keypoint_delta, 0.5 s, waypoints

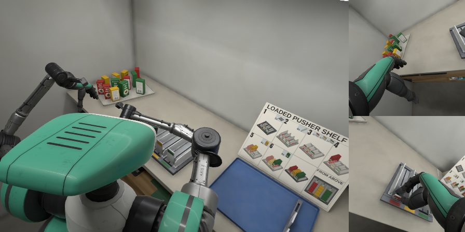R -91 675 738, -1 100 6, 74 -4 67, 16, tips 15 31 124, 24 61 125, 7 63 124, -10 41 62, -22 39 56. L -373 544 795, 0 100 0, -32 0 -95, 96, tips 15 12 123, 21 -106 124, 4 -106 125, -13 -107 122, -28 -104 102. Base. Camera 772, 4 60 80, 100 -6 0

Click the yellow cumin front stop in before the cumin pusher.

R501441501502500503496500497t500502500i500500500m500499501r500500503l501500503 L500500500 B500500500
